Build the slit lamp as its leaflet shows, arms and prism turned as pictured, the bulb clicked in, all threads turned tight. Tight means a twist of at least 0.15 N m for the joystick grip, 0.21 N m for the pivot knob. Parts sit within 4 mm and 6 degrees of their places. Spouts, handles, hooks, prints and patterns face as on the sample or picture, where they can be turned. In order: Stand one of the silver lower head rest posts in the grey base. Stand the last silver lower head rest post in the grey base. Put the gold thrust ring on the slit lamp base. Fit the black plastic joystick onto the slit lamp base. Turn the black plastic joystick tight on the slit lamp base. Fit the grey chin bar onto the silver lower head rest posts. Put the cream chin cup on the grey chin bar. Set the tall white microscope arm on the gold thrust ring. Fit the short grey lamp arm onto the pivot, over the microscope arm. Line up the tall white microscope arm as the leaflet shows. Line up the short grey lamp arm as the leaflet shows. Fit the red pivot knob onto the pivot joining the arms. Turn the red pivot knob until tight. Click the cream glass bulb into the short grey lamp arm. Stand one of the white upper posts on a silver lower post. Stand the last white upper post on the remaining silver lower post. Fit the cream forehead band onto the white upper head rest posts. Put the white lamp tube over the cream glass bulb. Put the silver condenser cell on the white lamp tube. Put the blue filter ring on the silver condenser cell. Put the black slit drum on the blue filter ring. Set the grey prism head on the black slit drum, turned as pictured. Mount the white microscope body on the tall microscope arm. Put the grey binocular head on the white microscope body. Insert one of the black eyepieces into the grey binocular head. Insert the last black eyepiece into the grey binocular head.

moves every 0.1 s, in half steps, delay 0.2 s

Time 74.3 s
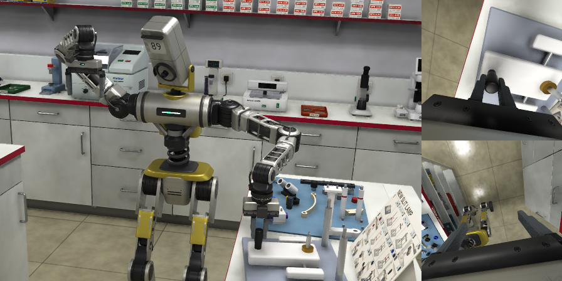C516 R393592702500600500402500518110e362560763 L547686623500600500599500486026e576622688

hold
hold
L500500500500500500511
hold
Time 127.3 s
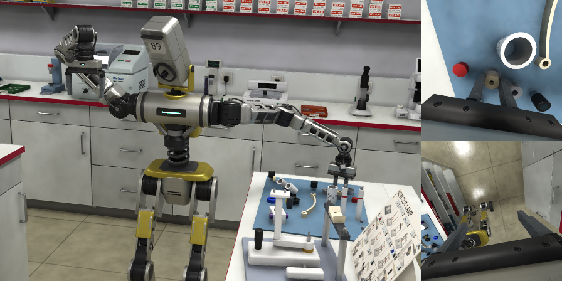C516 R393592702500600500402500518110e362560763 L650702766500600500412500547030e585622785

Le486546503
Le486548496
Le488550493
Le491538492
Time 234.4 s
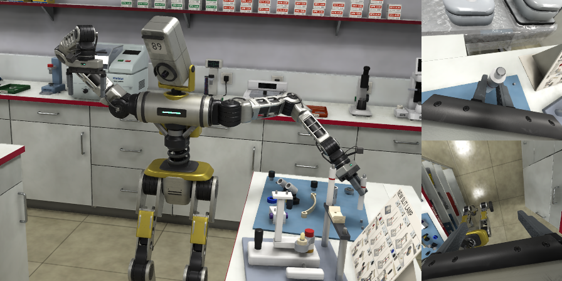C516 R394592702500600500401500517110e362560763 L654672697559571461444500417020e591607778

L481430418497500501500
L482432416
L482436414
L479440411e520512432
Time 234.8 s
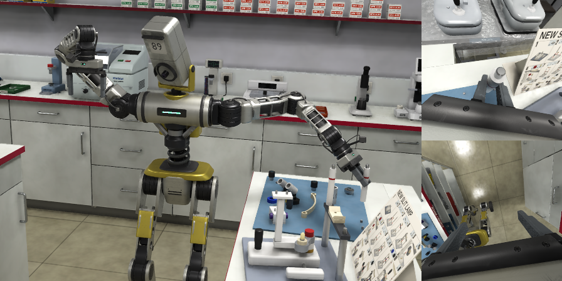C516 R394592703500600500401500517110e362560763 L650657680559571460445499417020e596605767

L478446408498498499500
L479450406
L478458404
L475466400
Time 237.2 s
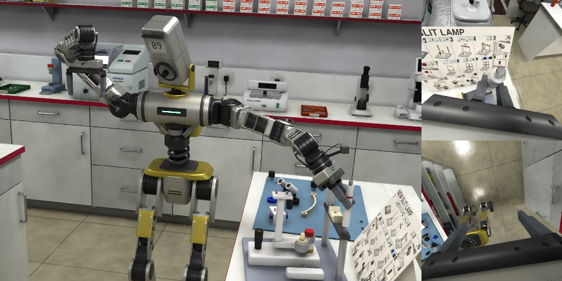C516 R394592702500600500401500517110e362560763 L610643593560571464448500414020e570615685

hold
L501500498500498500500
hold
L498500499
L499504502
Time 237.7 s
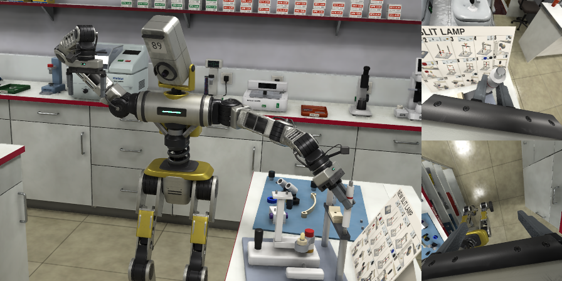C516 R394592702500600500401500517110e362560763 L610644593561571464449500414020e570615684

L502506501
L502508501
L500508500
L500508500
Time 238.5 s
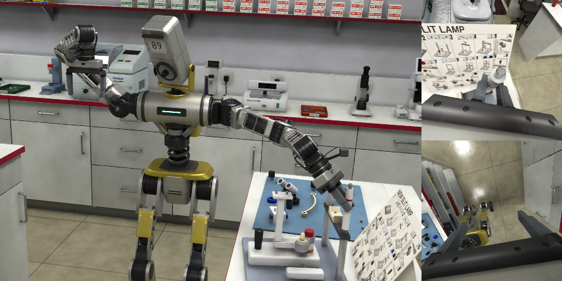C516 R394592703500600500401500517110e362560763 L610645593561571464449500414020e570616684

L500516500
L498524499
L501526498
L501528498
L501528498
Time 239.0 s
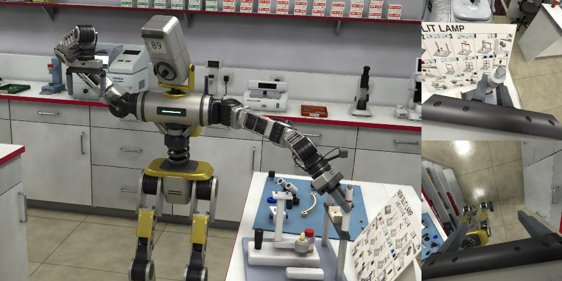C516 R393592703500600500401500517110e362560763 L609646593561570463449500414020e570616684

L503530497
L503532497
L503532497
L506532496
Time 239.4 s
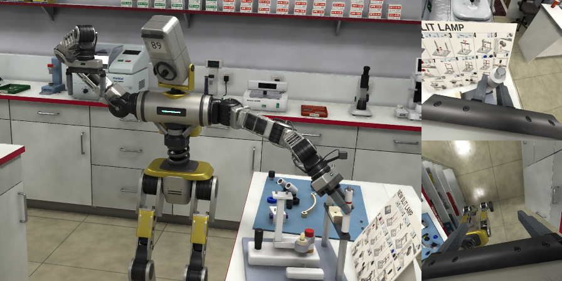C516 R393592703500600500401500517110e362560763 L609648593562570463449500414020e570617684

hold
L503520499
L500512500
L499510502
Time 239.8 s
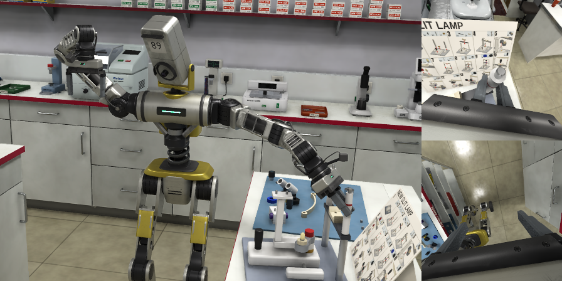C516 R393592703500600500401500517110e362560763 L610649593561570463449500414020e570617684

L499508502502500501510
hold
hold
hold
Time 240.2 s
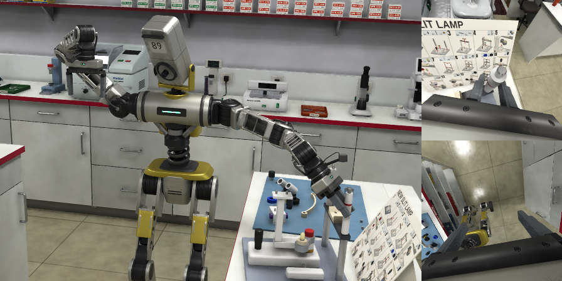C516 R394592702500600500401500517110e362560763 L610650593561570464449500414030e570617685

hold
hold
L500496500
L498492499500500500470
hold
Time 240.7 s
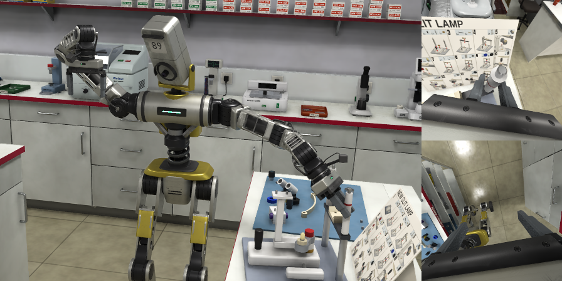C516 R394592702500600500401500517110e362560763 L610650593561571464449500414030e570617684

hold
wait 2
L501506498
L503514497
L505520498
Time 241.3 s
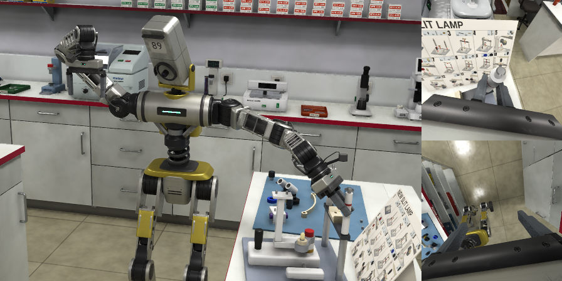C516 R394592703500600500401500517110e362560763 L609649593561571464449501414020e570617684

L506524496
L506528496
hold
L503520499
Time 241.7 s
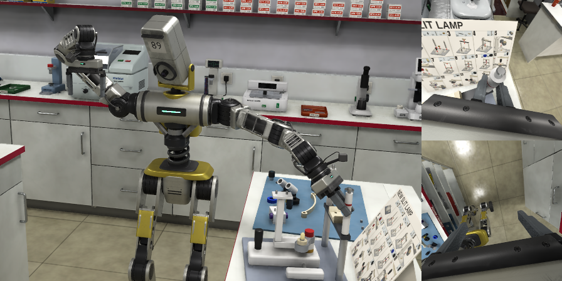C516 R393592703500600500401500517110e362560763 L610649593562570463449500414020e569617684

L502510501
L499504502
L499502502501500503510
L499500502
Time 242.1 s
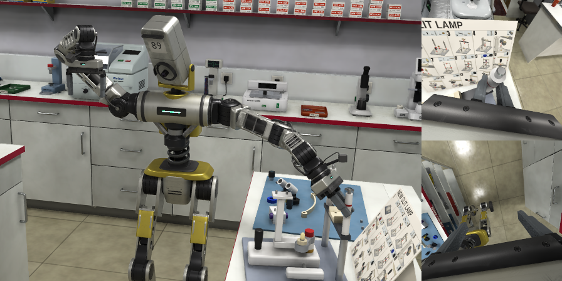C516 R394592703500600500401500517110e362560763 L609649593561570464449500414020e570617684

hold
hold
hold
hold
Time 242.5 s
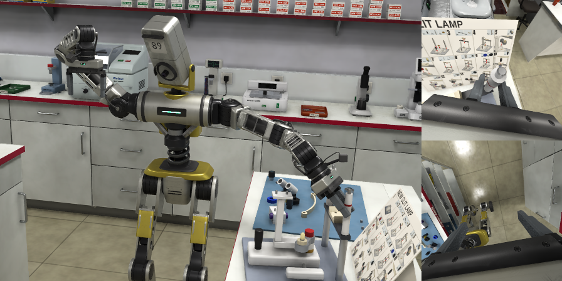C516 R394592703500600500401500517110e362560763 L609649593561571464449500414030e570617684

L485482509
L468464519
L461456531500496504500
L463462541499490508500
L469476558497484512500
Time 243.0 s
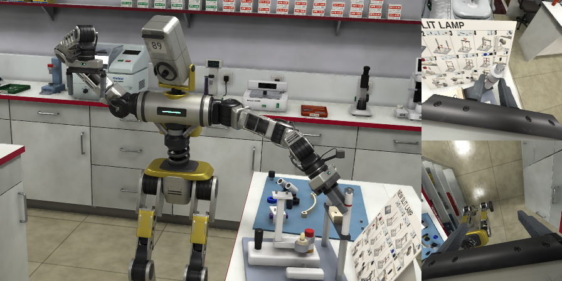C516 R394592703500600500401500517110e362560763 L605644596561571464449500414030e574616687

L476492577497480516500
L483504595498474521500
L486512605497470523492
L490518611497468523500
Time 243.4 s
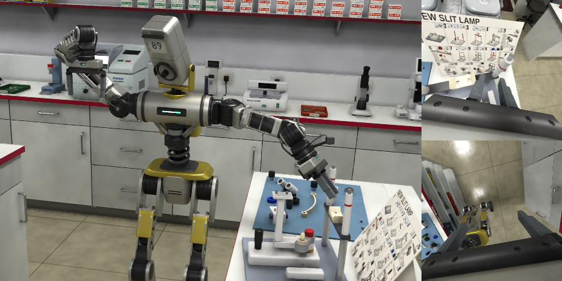C516 R394592702500600500401500517110e362560763 L599640609558576469460493409030e583616696

L491522612497468523500
L494524611498468521500
L494524611498466519500
L498526610498466519500
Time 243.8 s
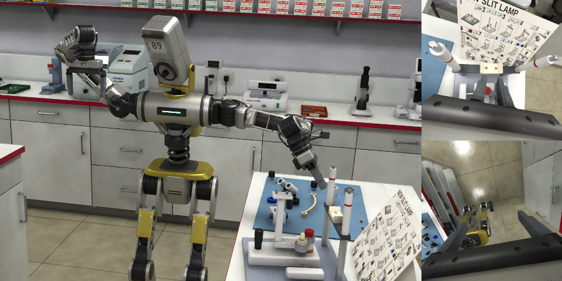C516 R394592703500600500401500517110e362560763 L596643632551583479483486403022e593615712

L506530609498466519500
L513536606499464517500e522474590
L521540603499464517500e514476589
L526544598499464517500e507474590
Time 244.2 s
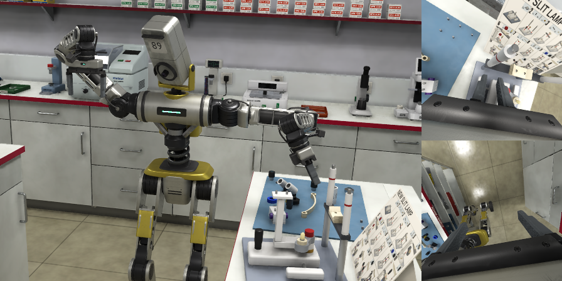C516 R394592703500600500401500517110e362560763 L597649655544589489509483402022e599610731

L526544598500464515500e502476588
L526546598501466513500e495478583
L524546595502466512500
L524546597502466512500
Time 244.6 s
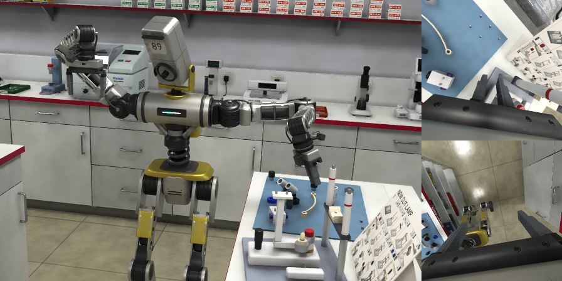C516 R394592703500600500401500517110e362560763 L602659677535594499536485408022e599605750

L524546597502464512500
L524546597502464510500
L524546595503466508500e479488560
L524546595503466508500e477494558
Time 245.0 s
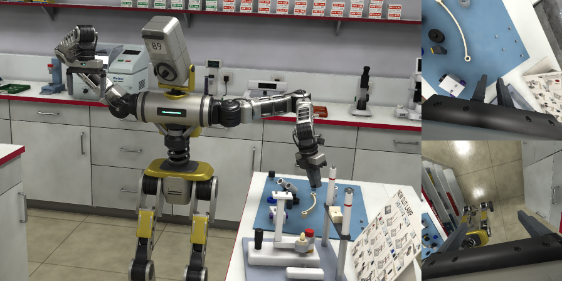C516 R394592703500600500401500517110e362560763 L607669697527596507560490421022e596600765

L523546593503464508500e479496550
L523550593504464506500e481494540
L522552590505464504500e483500534
L520554585507466505500
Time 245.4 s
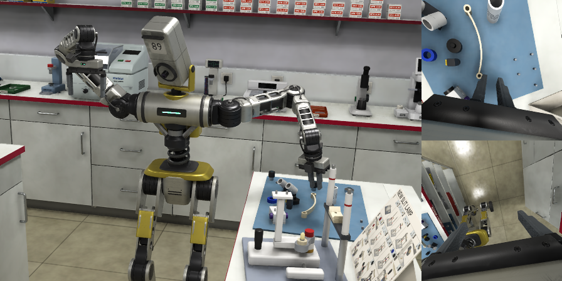C516 R394592703500600500401500517110e362560763 L612679718518597515579495439022e591598776

L518556575505470504500
L512554553506476502500
L506546531504482502500
L503530512
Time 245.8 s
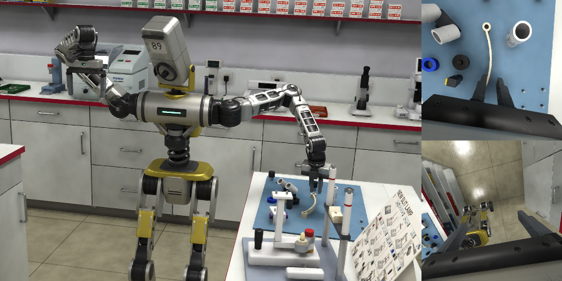C516 R394592703500600500401500517110e362560763 L617691735510597522591500459022e589599779

L501514503
L500504500500500500500
L501502498
hold
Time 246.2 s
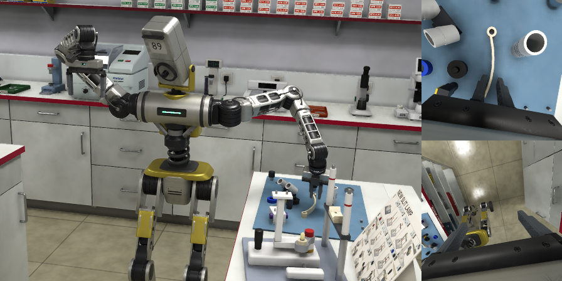C516 R394592703500600500401500517110e362560763 L617696737508597524593501464022e590601778

hold
hold
L500514500501500498500
L500526500
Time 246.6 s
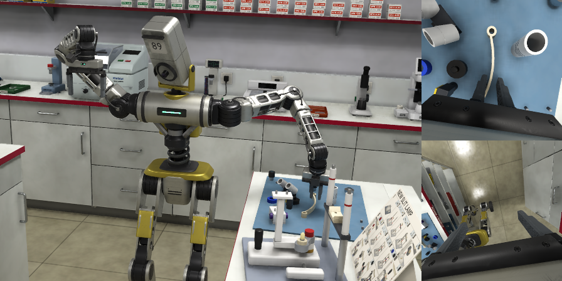C516 R394592703500600500401500517110e362560763 L617696737508597524593501465022e591601778

L501532498e507516488
L500532500e507516490
L500532500e507514488
L500528500e507510488
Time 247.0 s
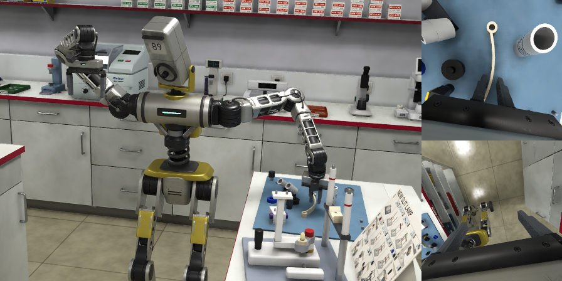C516 R394592703500600500401500517110e362561763 L617703737509597524593500465022e592604776

L500518500e504510495
hold
hold
L500500500500500500478
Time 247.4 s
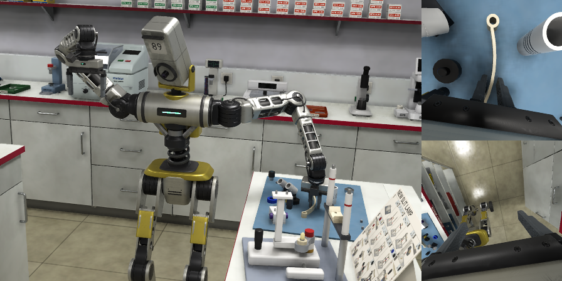C516 R394592703500600500401500517110e362560763 L618707737509597524594500465022e593605774

hold
hold
hold
hold
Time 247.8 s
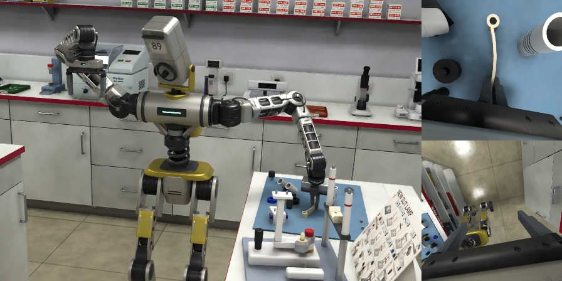C516 R394592703500600500401500517110e362560763 L618707737509597524594500465005e593606774

hold
L500484500
L500468500500502500500
L499450497500512500500
L501436494500524500500
L500424489501532498500e479470528
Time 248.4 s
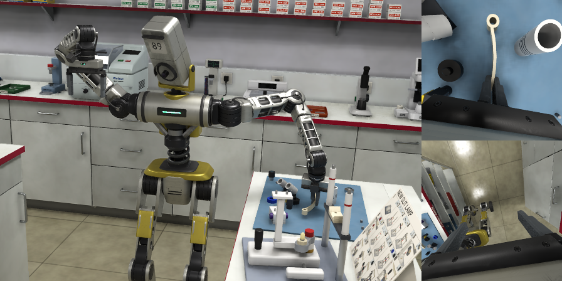C516 R394592703500600500401500517110e362560763 L617701737510597524592500461005e592602777

L500418485501536498500
L500416480501536498500
L499416478502536501500
L499416476503538499500e483476514
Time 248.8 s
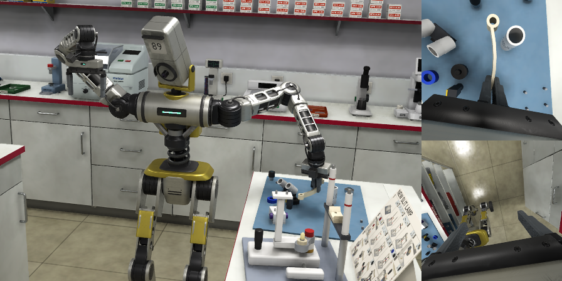C516 R394592703500600500401500517110e362560763 L618683734517596521580499439005e587595782

L500416474503538499500e485482515
L499416471503536499500
L497418471504536500500
L498418469504538500500
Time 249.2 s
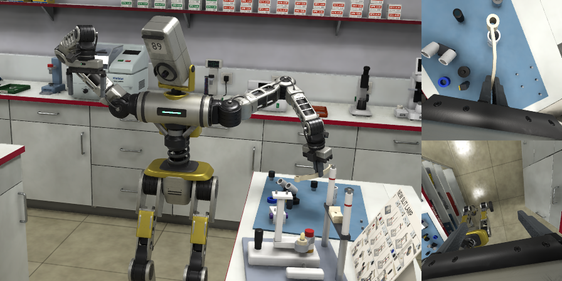C516 R394592703500600500401500517110e362560763 L617665728523596517560500420005e584590784

L498418469504538500500
L498418469504536500500
L499418467504536500500e502492490
L498420464504538500500
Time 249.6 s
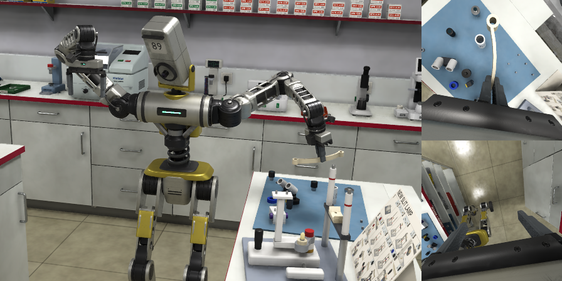C516 R394592703500600500401500517110e362560763 L617647722527595513535503406005e583585783

L497420462504538502500
L496420459506536502500
L495422456506536502500
L494426454506536502500
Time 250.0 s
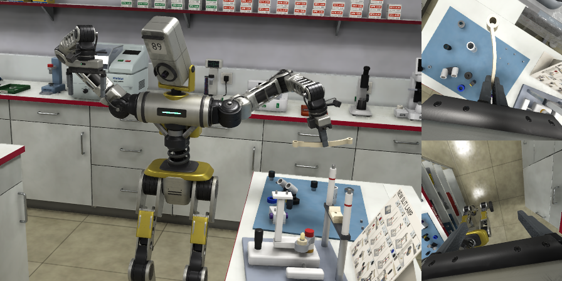C516 R394592703500600500401500517110e362561763 L616630714530595509508506401005e584583779

L493428451504538502500
L491432444504538502500
L489438439503536503500e506470446
L490446433505536504500e504466441
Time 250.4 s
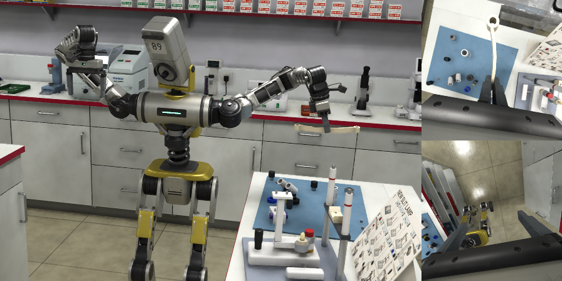C516 R394592703500600500401500517110e362561763 L614614703530595504480510402005e587580770

L488452427503538503500e498464438
L486462422503538503500e494464437
L484470419501536503500e496474433
L484482415500536504500
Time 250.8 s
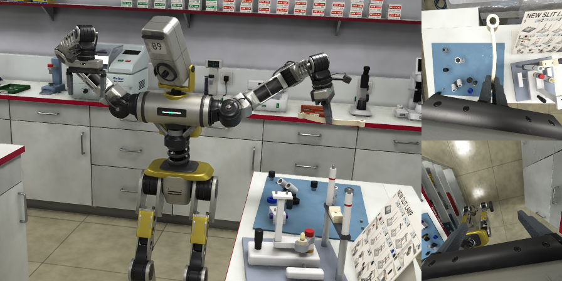C516 R394592703500600500401500517110e362560763 L611603688527596499454512412005e586572756

L485494413500538504500
L485502413500538504500
L482508414500536504500
L482512414499536506500
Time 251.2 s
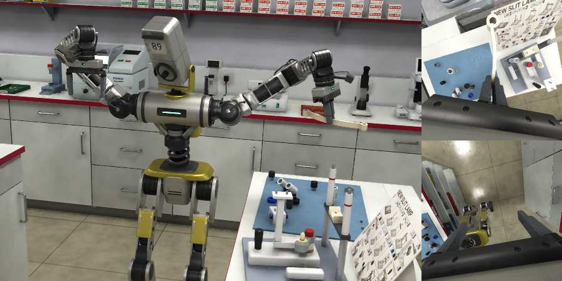C516 R394592702500600500401500517110e362561763 L608601669523597493431511428005e586570741

L484514415498538506500
L486518416496538505500
L488522416496536505500
L490528417496536505500
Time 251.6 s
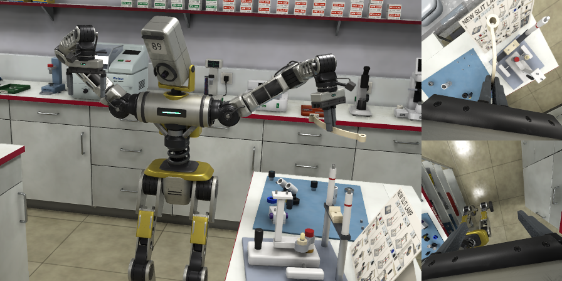C516 R394592703500600500401500517110e362561763 L604604651516598487414507450005e584570727

L493534421494536504500
L495540424494536504500
L498546429494538504500
L499552436492536503500
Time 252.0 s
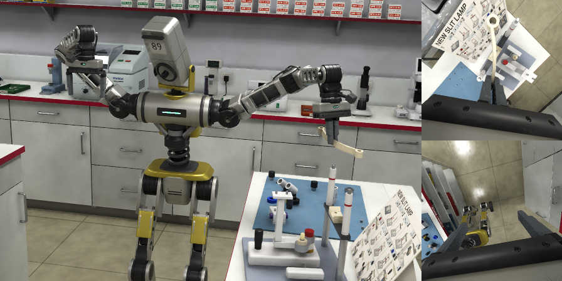C516 R394592703500600500401500517110e362561763 L603612634508598481403503474005e580573712

L499556445492534503500
L499554462492528503500
L498544480495520502500
L499526493
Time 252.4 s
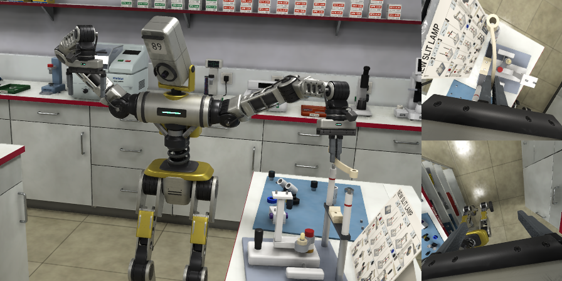C516 R394592702500600500401500517110e362561763 L602623622500597475400499499005e579580704

L500514500
L500506500
L500502500498500499500
L500500500
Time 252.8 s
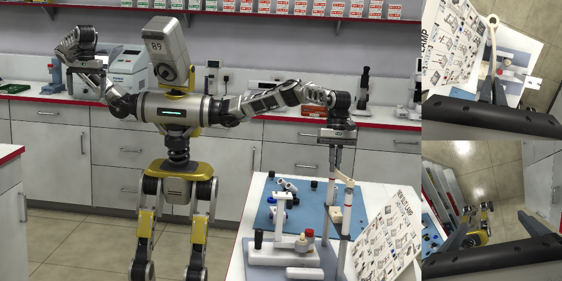C516 R394592703500600500401500517110e362561763 L602628621498597474400499503005e580582703

L502500501500500500500
hold
hold
L498502499
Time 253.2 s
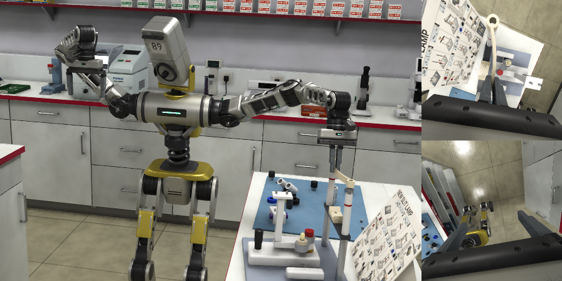C516 R394592702500600500401500517110e362561763 L602628621498597474400499503005e580582704

L498504499501500498500
hold
hold
L500504500
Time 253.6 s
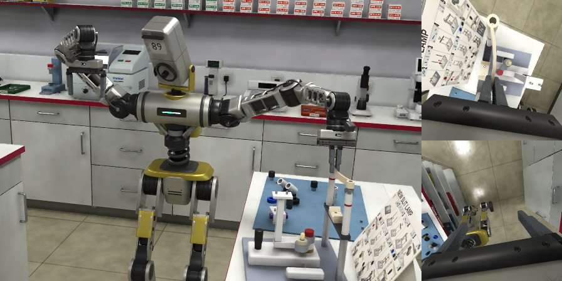C516 R394592702500600500401500517110e362561763 L602628621499597474400500503005e580582704

L500506500
L499508502
L500508500
L500508500
